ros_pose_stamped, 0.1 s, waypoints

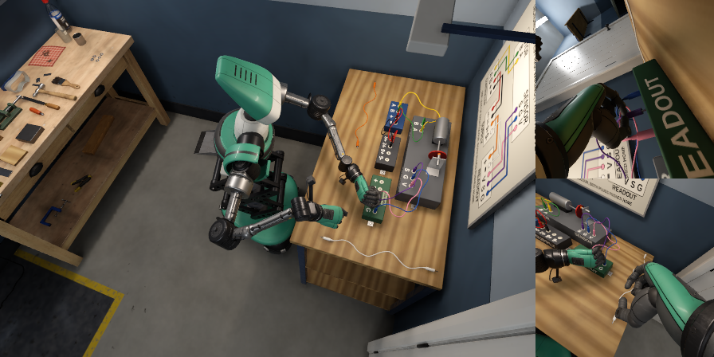R 418 -392 231, 0 35 -94, 100 -8 -3, 9, tips 18 30 107, 18 64 108, 6 44 74, -10 40 66, -22 39 60. L 630 -264 93, 94 -26 -20, 24 96 -14, 0, tips 16 -36 107, 20 -51 108, 7 -45 62, -10 -43 56, -22 -42 50. Base. Camera 367 -881 1347, -16 48 -86, 99 12 -11
right_pose: {position: {x: 0.4185, y: -0.3915, z: 0.2308}, orientation: {x: -0.726, y: -0.664, z: -0.121, w: 0.129}}
right_gripper: {position: 0.0092}
right_thumb: {thumb_x: 0.0175, thumb_y: 0.0297, thumb_z: 0.1066}
right_index: {index_x: 0.0176, index_y: 0.0639, index_z: 0.1076}
right_middle: {middle_x: 0.0064, middle_y: 0.0439, middle_z: 0.0737}
right_ring: {ring_x: -0.0101, ring_y: 0.0404, ring_z: 0.0661}
right_little: {little_x: -0.0217, little_y: 0.0392, little_z: 0.0598}
left_pose: {position: {x: 0.6301, y: -0.2638, z: 0.0929}, orientation: {x: 0.050, y: 0.773, z: -0.129, w: 0.619}}
left_gripper: {position: 0.0000}
left_thumb: {thumb_x: 0.0158, thumb_y: -0.0365, thumb_z: 0.1067}
left_index: {index_x: 0.0200, index_y: -0.0510, index_z: 0.1080}
left_middle: {middle_x: 0.0067, middle_y: -0.0455, middle_z: 0.0624}
left_ring: {ring_x: -0.0098, ring_y: -0.0434, ring_z: 0.0557}
left_little: {little_x: -0.0221, little_y: -0.0420, little_z: 0.0505}
base: {forward: 0.0000, left: 0.0000, turn_left: 0.000}

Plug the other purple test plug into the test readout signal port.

right_pose: {position: {x: 0.4183, y: -0.3919, z: 0.2301}, orientation: {x: -0.725, y: -0.666, z: -0.118, w: 0.129}}
right_gripper: {position: 0.0094}
right_thumb: {thumb_x: 0.0174, thumb_y: 0.0291, thumb_z: 0.1063}
right_index: {index_x: 0.0173, index_y: 0.0638, index_z: 0.1075}
right_middle: {middle_x: 0.0064, middle_y: 0.0440, middle_z: 0.0739}
right_ring: {ring_x: -0.0101, ring_y: 0.0399, ring_z: 0.0658}
right_little: {little_x: -0.0214, little_y: 0.0392, little_z: 0.0599}
left_pose: {position: {x: 0.6253, y: -0.2599, z: 0.0914}, orientation: {x: 0.035, y: 0.774, z: -0.117, w: 0.621}}
left_gripper: {position: 0.0011}
left_thumb: {thumb_x: 0.0188, thumb_y: -0.0492, thumb_z: 0.0997}
left_index: {index_x: 0.0212, index_y: -0.0410, index_z: 0.1011}
left_middle: {middle_x: 0.0067, middle_y: -0.0445, middle_z: 0.0632}
left_ring: {ring_x: -0.0098, ring_y: -0.0435, ring_z: 0.0556}
left_little: {little_x: -0.0218, little_y: -0.0420, little_z: 0.0504}
base: {forward: -0.0002, left: -0.0003, turn_left: 0.000}
